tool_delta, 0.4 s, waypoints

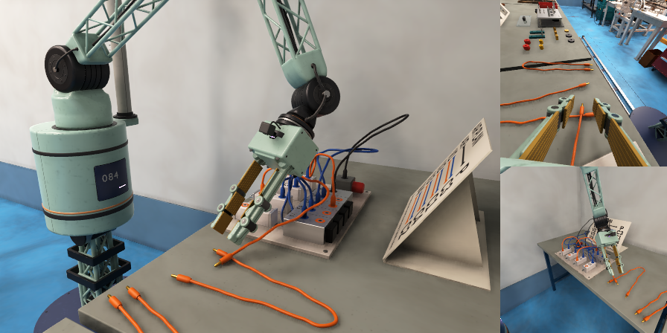R -39 328 668, -55 73 -41, -60 0 80, 50. Base. Camera 1208, 0 29 96, 100 0 0

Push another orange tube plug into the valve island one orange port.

R500500511500501501468 B500500500
